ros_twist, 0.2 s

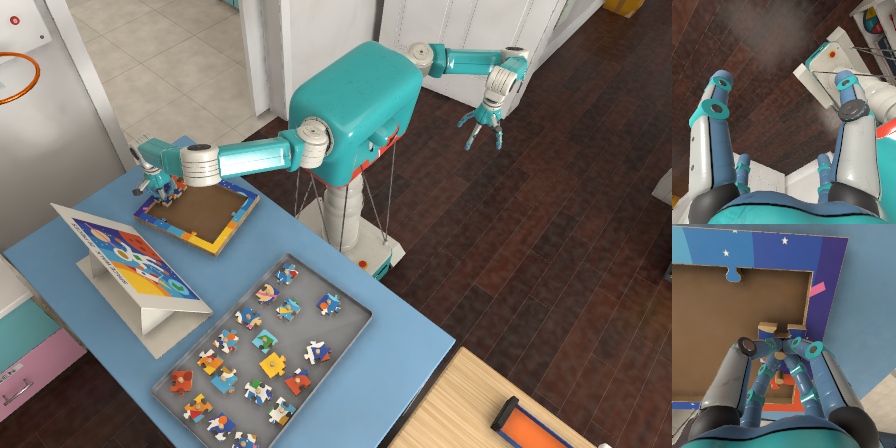R -310 -571 48, -1 0 -100, -88 47 0, 7, tips 0 -12 123, 8 0 123, 0 8 123, -13 0 123. L 368 205 211, 0 0 -100, 0 -100 0, 126, tips 0 73 123, 73 0 123, 0 -73 123, -73 0 123. Base. Camera 696 -984 1277, -34 47 -82, 76 64 5

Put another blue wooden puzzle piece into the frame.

right_twist: {linear: {x: 0.004, y: 0.000, z: -0.029}, angular: {x: 0.00, y: 0.00, z: 0.00}}
right_gripper: {position: 0.000}
right_thumb: {thumb_x: 0.000, thumb_y: 0.000, thumb_z: 0.000}
right_index: {index_x: 0.000, index_y: 0.000, index_z: 0.000}
right_middle: {middle_x: 0.000, middle_y: 0.000, middle_z: 0.005}
right_ring: {ring_x: 0.000, ring_y: 0.000, ring_z: 0.000}
left_twist: {linear: {x: 0.000, y: 0.000, z: 0.000}, angular: {x: 0.00, y: 0.00, z: 0.00}}
left_gripper: {position: 0.126}
left_thumb: {thumb_x: 0.000, thumb_y: 0.000, thumb_z: 0.000}
left_index: {index_x: 0.000, index_y: 0.000, index_z: 0.000}
left_middle: {middle_x: 0.000, middle_y: 0.000, middle_z: 0.000}
left_ring: {ring_x: 0.000, ring_y: 0.000, ring_z: 0.000}
cmd_vel: {linear: {x: 0.000, y: 0.000}, angular: {z: 0.00}}
